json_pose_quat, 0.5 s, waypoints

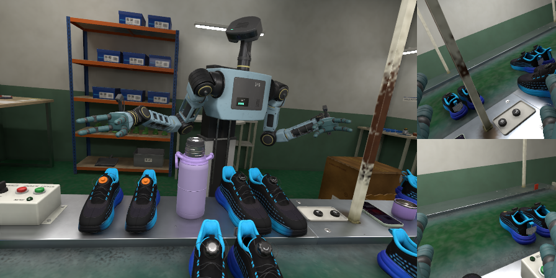R 191 -641 261, 70 -71 -7, -72 -69 -9, 112, tips 19 -66 131, 19 66 131, -19 66 131, -19 -66 131. L 407 232 284, 62 -78 -6, -75 -58 -32, 112, tips 19 66 131, 19 -66 131, -19 -66 131, -19 66 131. Base. Camera 917 -717 399, -82 53 -21, 52 85 9
{"right": {"position": [0.191, -0.641, 0.261], "rotation": [0.236, 0.661, -0.314, 0.639], "gripper": 0.112, "thumb": [0.019, -0.066, 0.131], "index": [0.019, 0.066, 0.131], "middle": [-0.019, 0.066, 0.131], "ring": [-0.019, -0.066, 0.131]}, "left": {"position": [0.407, 0.232, 0.284], "rotation": [0.192, 0.595, -0.419, 0.658], "gripper": 0.112, "thumb": [0.019, 0.066, 0.131], "index": [0.019, -0.066, 0.131], "middle": [-0.019, -0.066, 0.131], "ring": [-0.019, 0.066, 0.131]}, "base": [0.000, 0.000, 0.000]}

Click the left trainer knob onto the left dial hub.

{"right": {"position": [0.186, -0.643, 0.260], "rotation": [0.234, 0.660, -0.315, 0.640]}, "left": {"position": [0.403, 0.229, 0.286], "rotation": [0.190, 0.595, -0.420, 0.659]}, "base": [0.014, 0.008, 0.000]}
